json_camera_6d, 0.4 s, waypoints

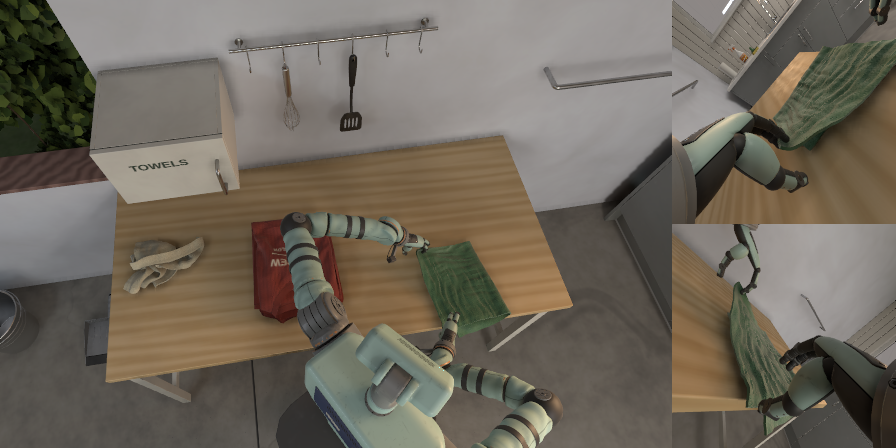R 360 324 1496, 22 3 98, 42 -90 -7, 54, tips 13 6 104, 18 73 106, 4 73 105. L 268 94 1593, 8 45 89, -98 18 0, 46, tips 13 -10 105, 18 -68 105, 4 -69 105. Base. Camera 2335, 0 -46 -89
{"right": {"position": [0.360, 0.324, 1.496], "rotation": [-0.879, -0.427, 0.210, 0.422, -0.904, -0.070], "gripper": 0.054, "thumb": [0.013, 0.006, 0.104], "index": [0.018, 0.073, 0.106], "middle": [0.004, 0.073, 0.105]}, "left": {"position": [0.268, 0.094, 1.593], "rotation": [0.159, 0.875, -0.457, -0.984, 0.179, 0.001], "gripper": 0.046, "thumb": [0.013, -0.010, 0.105], "index": [0.018, -0.068, 0.105], "middle": [0.004, -0.069, 0.105]}, "base": [0.000, 0.000, 0.000]}

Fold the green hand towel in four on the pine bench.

{"right": {"position": [0.360, 0.328, 1.506], "rotation": [-0.965, -0.239, 0.108, 0.224, -0.966, -0.130], "gripper": 0.057, "thumb": [0.013, 0.004, 0.104], "index": [0.018, 0.075, 0.106], "middle": [0.004, 0.074, 0.105]}, "left": {"position": [0.268, 0.094, 1.593], "rotation": [0.159, 0.875, -0.458, -0.984, 0.180, 0.001], "gripper": 0.047, "thumb": [0.013, -0.010, 0.105], "index": [0.017, -0.069, 0.105], "middle": [0.004, -0.069, 0.105]}, "base": [0.000, 0.000, 0.000]}
